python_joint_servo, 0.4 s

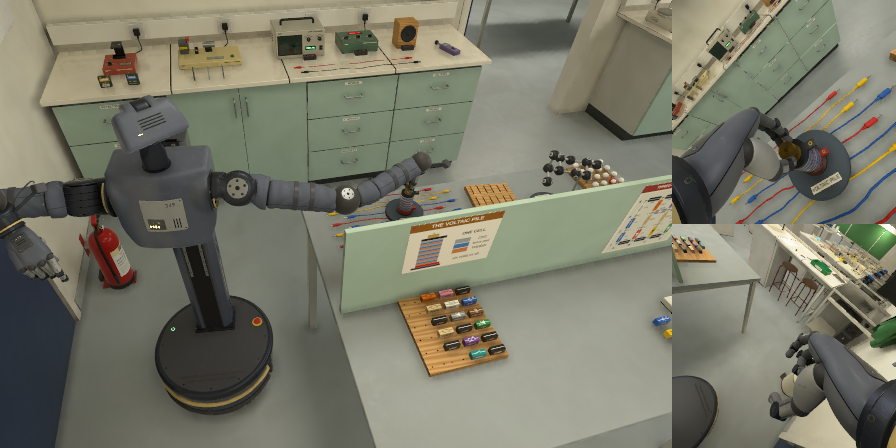R joints 120 76 -79 129 -64 78 -150, 357 -203 359, -12 17 -98, 82 57 0, 40, tips 15 9 116, 15 85 117, 7 43 74, -10 40 66, -22 39 59. L joints 42 78 116 41 -100 -78 62, -141 845 140, 0 0 -100, 100 -1 0, 21, tips 15 -27 124, 23 -63 126, 6 -64 125, -10 -43 56, -22 -42 51. Torso joints 711. Base. Camera 1147 358 1238, -71 11 -70, 13 99 3
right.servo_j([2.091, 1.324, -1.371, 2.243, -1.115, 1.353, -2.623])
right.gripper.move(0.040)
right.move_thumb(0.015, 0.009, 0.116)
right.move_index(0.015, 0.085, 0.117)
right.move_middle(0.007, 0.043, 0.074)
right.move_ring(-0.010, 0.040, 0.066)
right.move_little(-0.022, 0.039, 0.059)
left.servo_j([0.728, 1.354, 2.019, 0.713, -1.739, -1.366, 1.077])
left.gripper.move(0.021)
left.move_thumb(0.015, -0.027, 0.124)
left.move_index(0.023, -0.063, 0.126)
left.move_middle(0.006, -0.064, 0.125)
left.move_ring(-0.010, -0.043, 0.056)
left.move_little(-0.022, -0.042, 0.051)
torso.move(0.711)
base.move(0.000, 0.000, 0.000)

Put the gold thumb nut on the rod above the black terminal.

right.gripper.move(0.041)
right.move_middle(0.007, 0.044, 0.073)
right.move_ring(-0.010, 0.041, 0.066)
left.servo_j([0.725, 1.351, 2.032, 0.714, -1.746, -1.359, 1.079])
left.gripper.move(0.006)
left.move_thumb(0.017, -0.046, 0.119)
left.move_index(0.022, -0.051, 0.123)
left.move_middle(0.006, -0.056, 0.122)
left.move_little(-0.021, -0.042, 0.051)
